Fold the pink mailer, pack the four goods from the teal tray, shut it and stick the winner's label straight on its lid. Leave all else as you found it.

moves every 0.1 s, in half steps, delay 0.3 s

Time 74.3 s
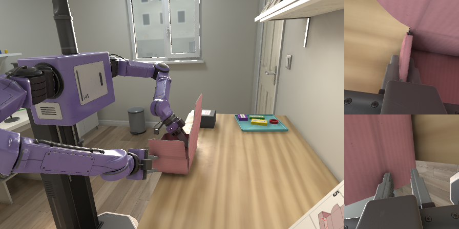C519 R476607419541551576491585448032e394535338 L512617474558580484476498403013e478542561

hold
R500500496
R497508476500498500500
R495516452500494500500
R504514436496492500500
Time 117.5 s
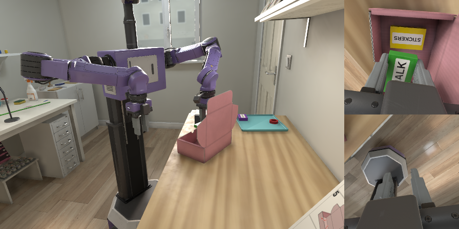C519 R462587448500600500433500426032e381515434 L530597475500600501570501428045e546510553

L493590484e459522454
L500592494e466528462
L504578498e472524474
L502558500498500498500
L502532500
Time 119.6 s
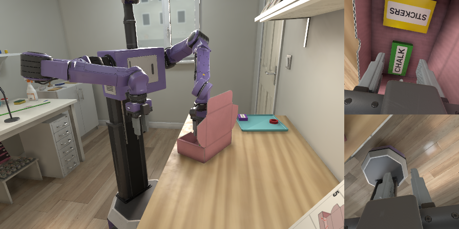C519 R462587448500600500433500426032e381515434 L528601470500600499574499432057e529499540

L580476601502492502500
L580476601500492500500e541464586
L580478601500492500500e539470588
L580482599502490500500e535478588
L584486599502488500500e531484582
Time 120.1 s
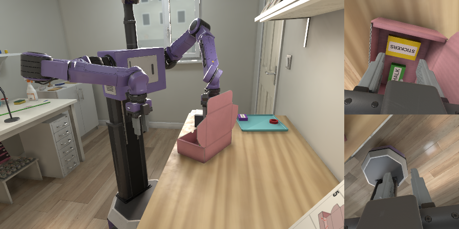C519 R462587448500600500433500426032e381515434 L545592492500600499578499437057e535486556

L586492599502486500500e527490579
L588496597502484500500e527496577
L586500597502484500500e524502573
L586502595502482500500e522506571
L584508597500480500500e518510567
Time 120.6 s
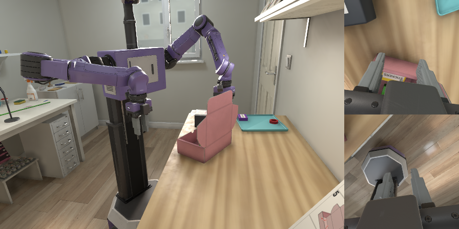C519 R462587448500600500433500426032e381515434 L562590512500600499583500444057e542483575

L584516597500476500500e518514561
L582522597500472500500e515516555
L580526597502468498500e517520549
L576530598502466498500e515524547
L576530598502466500500e515526543
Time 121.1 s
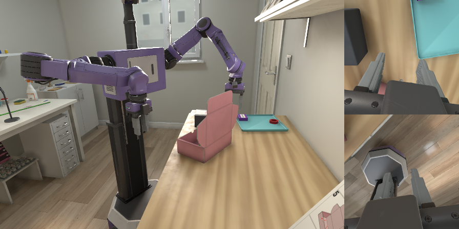C519 R462587448500600500433500426032e381515434 L583593536499600499592500461057e547485590

L576532598500466500500e515530541
L563526580500472500500e512526531
L535516548e507514518
L513504517502494498500e502504504
hold
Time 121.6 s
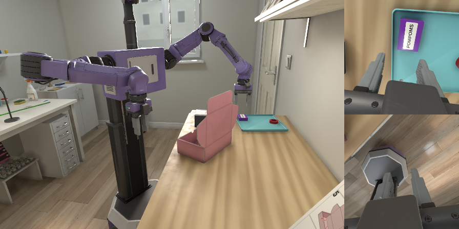C519 R462587448500600500433500426032e381515434 L598599555499600499599501484057e551491600

hold
L498500498500500500500
L500514498500500500509
L502540498
L502564496
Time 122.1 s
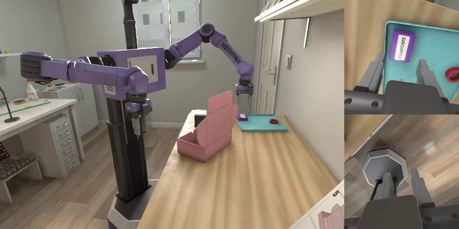C519 R462587448500600500433500426032e381515434 L600599557500600500599500486057e551492601

L502572496
L502568498
L500556500e517536489
L500540500
hold
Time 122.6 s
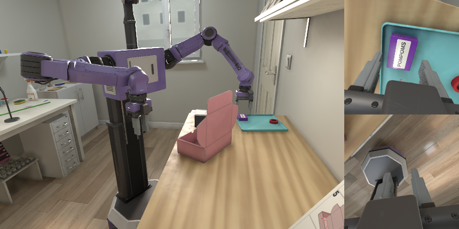C519 R462587448500600500433500426032e381515434 L600613557500600500599500486066e555498596

L500506500
L500500500
hold
hold
L500500500500500500496
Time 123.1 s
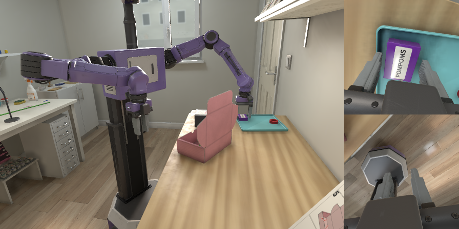C519 R462587448500600500433500426032e381515434 L600617557500600500599500486066e556502595

hold
L500500500500500500496
hold
L500500500500500500496
hold
L500500500500500500496
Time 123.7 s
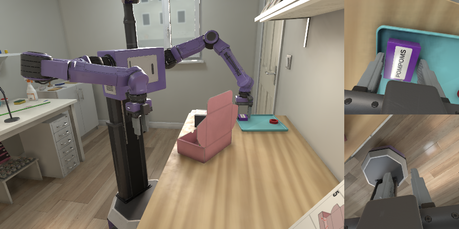C519 R462587448500600500433500426032e381515434 L600617557500600500599500486059e556502595

hold
L500498500500500500496
hold
hold
L500500500500500500496
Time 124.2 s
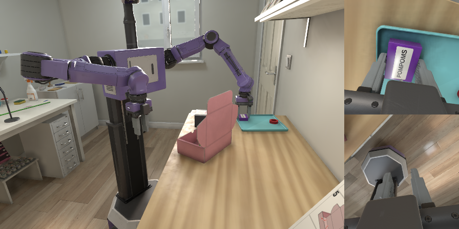C519 R462587448500600500433500426032e381515434 L600617557500600500599500486050e556502595

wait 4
L498480502
L498446502
L496418494500502500500
L487410485500506500500e475452520
L470426464500512502500
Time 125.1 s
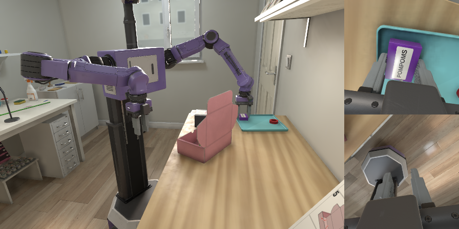C519 R462587448500600500433500426032e381515434 L600612557500600500599500486049e555499596

L452450441500522502500
L437470420500528500500
L426480408500534500500e487476455
L422484405500534500500e489482453
L420486407500532502500e489486451
